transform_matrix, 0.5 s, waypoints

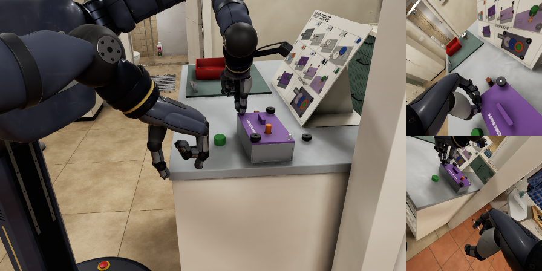R 453 -107 1006, 0 0 -100, 69 72 0, 27, tips 15 17 124, 15 75 125, 6 43 74, -10 41 66, -21 39 59. L 449 280 957, 0 0 -100, 35 -94 0, 16, tips 16 -31 124, 24 -61 126, 6 -62 125, -10 -43 56, -22 -42 50. Base. Camera 655 -510 1286, -34 83 -45, 93 35 -4
right matrix: -0.721 0.693 0.002 0.453 0.693 0.721 -0.001 -0.107 -0.002 0.001 -1.000 1.006; gripper: 0.027; thumb: 0.015 0.017 0.124; index: 0.015 0.075 0.125; middle: 0.006 0.043 0.074; ring: -0.010 0.041 0.066; little: -0.021 0.039 0.059
left matrix: 0.937 0.350 -0.001 0.449 0.350 -0.937 -0.002 0.280 -0.002 0.002 -1.000 0.957; gripper: 0.016; thumb: 0.016 -0.031 0.124; index: 0.024 -0.061 0.126; middle: 0.006 -0.062 0.125; ring: -0.010 -0.043 0.056; little: -0.022 -0.042 0.050
base: 0.000 0.000 0.000

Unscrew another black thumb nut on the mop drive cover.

right matrix: -0.721 0.693 0.003 0.452 0.693 0.721 -0.001 -0.107 -0.003 0.001 -1.000 1.006; thumb: 0.015 0.018 0.124; middle: 0.006 0.043 0.073; little: -0.021 0.038 0.059
left matrix: 0.937 0.349 -0.002 0.444 0.349 -0.937 -0.002 0.282 -0.003 0.001 -1.000 0.965; gripper: 0.001; thumb: 0.018 -0.050 0.118; index: 0.022 -0.049 0.122; middle: 0.006 -0.055 0.122
